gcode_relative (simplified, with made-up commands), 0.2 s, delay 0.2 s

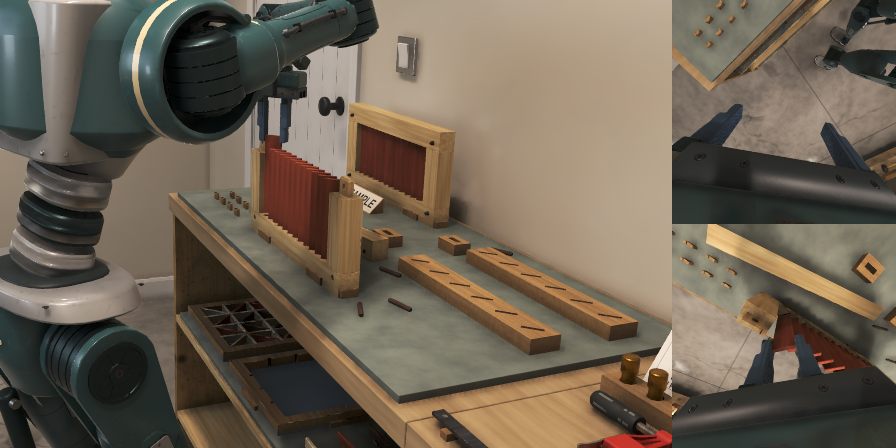R 471 82 210, -1 0 -100, 38 -93 0, 31. L 330 363 272, 0 0 -100, -96 -27 0, 110. Base. Camera -611 -1037 484, 72 64 -27, 67 -74 4

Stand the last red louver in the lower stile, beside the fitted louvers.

T1 G91 G1 X-0.1 Y0.0 Z-9.2 A0.0 B0.0 C0.0 S0.3
